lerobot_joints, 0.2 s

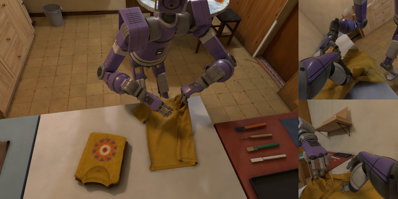R joints 12 30 7 136 62 -55 19, 407 -125 935, 15 70 -70, 95 10 30, 48, tips 15 15 125, 21 78 125, 4 78 125, -13 79 121. L joints 75 30 -51 114 83 -86 -31, 383 0 927, -3 1 -100, 19 98 0, 0, tips 15 -38 125, 20 -51 126, 4 -50 126, -13 -47 122. Torso joints 420. Base. Camera 856 -467 1695, -55 28 -79, 40 92 5
{"right_j1.pos": 12.0, "right_j2.pos": 29.7, "right_j3.pos": 7.4, "right_j4.pos": 136.0, "right_j5.pos": 62.3, "right_j6.pos": -54.9, "right_j7.pos": 18.8, "right_grip.pos": 50, "right_thumb_x.pos": 15.2, "right_thumb_y.pos": 15.2, "right_thumb_z.pos": 124.5, "right_index_x.pos": 21.2, "right_index_y.pos": 77.8, "right_index_z.pos": 125.1, "right_middle_x.pos": 4.0, "right_middle_y.pos": 78.1, "right_middle_z.pos": 125.5, "right_ring_x.pos": -12.5, "right_ring_y.pos": 78.8, "right_ring_z.pos": 121.4, "left_j1.pos": 75.1, "left_j2.pos": 29.8, "left_j3.pos": -50.7, "left_j4.pos": 114.4, "left_j5.pos": 82.9, "left_j6.pos": -85.7, "left_j7.pos": -30.9, "left_grip.pos": 0, "left_thumb_x.pos": 14.7, "left_thumb_y.pos": -37.8, "left_thumb_z.pos": 124.9, "left_index_x.pos": 20.3, "left_index_y.pos": -51.5, "left_index_z.pos": 125.9, "left_middle_x.pos": 4.5, "left_middle_y.pos": -50.4, "left_middle_z.pos": 125.7, "left_ring_x.pos": -12.7, "left_ring_y.pos": -47.2, "left_ring_z.pos": 122.1, "t1.pos": 420.3, "forward.pos": 0.0, "left.pos": 0.0, "turn_left.pos": 0.0}

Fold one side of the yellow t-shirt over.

{"right_j1.pos": 10.0, "right_j2.pos": 26.8, "right_j3.pos": 6.4, "right_j4.pos": 137.7, "right_j5.pos": 58.3, "right_j6.pos": -54.8, "right_j7.pos": 22.1, "right_grip.pos": 50, "right_thumb_x.pos": 15.3, "right_thumb_y.pos": 15.0, "right_thumb_z.pos": 124.5, "right_index_x.pos": 21.2, "right_index_y.pos": 77.9, "right_index_z.pos": 125.0, "right_middle_x.pos": 4.0, "right_middle_y.pos": 78.1, "right_middle_z.pos": 125.4, "right_ring_x.pos": -12.5, "right_ring_y.pos": 79.3, "right_ring_z.pos": 121.4, "left_j1.pos": 75.1, "left_j2.pos": 29.8, "left_j3.pos": -50.7, "left_j4.pos": 114.4, "left_j5.pos": 82.9, "left_j6.pos": -85.7, "left_j7.pos": -30.9, "left_grip.pos": 0, "left_thumb_x.pos": 18.9, "left_thumb_y.pos": -71.2, "left_thumb_z.pos": 109.2, "left_index_x.pos": 19.2, "left_index_y.pos": -30.4, "left_index_z.pos": 116.4, "left_middle_x.pos": 4.9, "left_middle_y.pos": -40.2, "left_middle_z.pos": 120.1, "left_ring_x.pos": -12.7, "left_ring_y.pos": -47.1, "left_ring_z.pos": 122.1, "t1.pos": 420.3, "forward.pos": 0.1, "left.pos": 0.0, "turn_left.pos": 0.0}
